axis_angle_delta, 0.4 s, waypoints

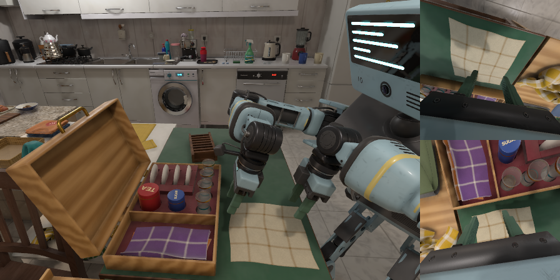R 566 -168 936, 28 -17 -95, -53 -85 -1, 53. L 423 -69 934, 25 -17 -95, 53 85 -1, 53. Base. Camera 849 241 1386, -42 -78 -46, -88 48 -1

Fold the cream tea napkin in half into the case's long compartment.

right position: -3.9 -1.3 -6.0; rotation: 0.12 0.11 -0.99 0.4
left position: -3.8 -0.9 -6.0; rotation: 0.09 0.51 -0.85 0.8
base: 0.0 0.0 0.0
